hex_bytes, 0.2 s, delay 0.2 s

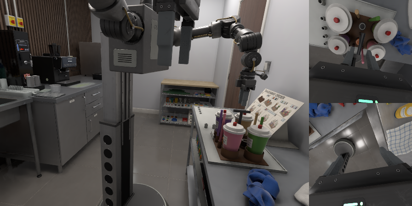R 39 3 320, 0 100 0, -40 0 -92, 110. L 450 204 815, 0 100 0, -15 0 -99, 36. Base. Camera 463, 1 27 96, 100 -5 0

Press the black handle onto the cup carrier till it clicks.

8008008008008008000006D080174F7F77EE8004F5800800800
